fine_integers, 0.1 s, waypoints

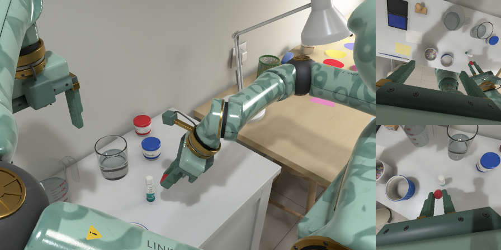R 502 54 94, 45 31 -84, 58 -82 0, 20. L 540 278 325, 0 0 -100, 0 -100 0, 110. Camera 85 444 676, 54 -59 -60, -73 -68 0
50159,5383,9388,-27244,-8712,-8103,1981,54038,27824,32510,31409,11,29,11000

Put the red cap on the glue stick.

52118,4732,10188,-27059,-8445,-8643,990,54141,27800,32420,31415,7,-9,11000
